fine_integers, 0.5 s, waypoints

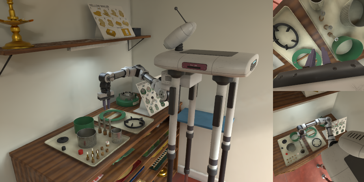R 597 252 1037, 0 0 -100, 30 96 0, 20. Base. Camera -401 1225 1613, 57 -76 -31, -80 -59 -2
59742,25223,103731,-4708,-31050,70,2002,0,0,0

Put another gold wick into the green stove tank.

50431,42427,101738,-1750,-31371,9,2002,-17,13,0
